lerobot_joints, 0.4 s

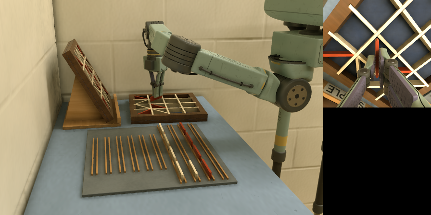R joints 6 110 85 95 69 94 46, 511 -419 887, -2 3 -100, -52 85 4, 5. Torso joints 561. Base. Camera 956 851 1281, -33 -89 -32, -94 34 0
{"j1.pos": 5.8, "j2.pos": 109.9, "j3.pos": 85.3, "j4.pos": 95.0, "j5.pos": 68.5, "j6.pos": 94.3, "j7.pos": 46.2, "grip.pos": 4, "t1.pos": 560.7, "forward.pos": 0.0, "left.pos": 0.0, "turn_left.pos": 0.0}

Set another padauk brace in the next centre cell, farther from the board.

{"j1.pos": 6.4, "j2.pos": 109.2, "j3.pos": 86.3, "j4.pos": 94.8, "j5.pos": 68.6, "j6.pos": 94.3, "j7.pos": 46.1, "grip.pos": 0, "t1.pos": 560.8, "forward.pos": 0.0, "left.pos": 0.0, "turn_left.pos": 0.0}
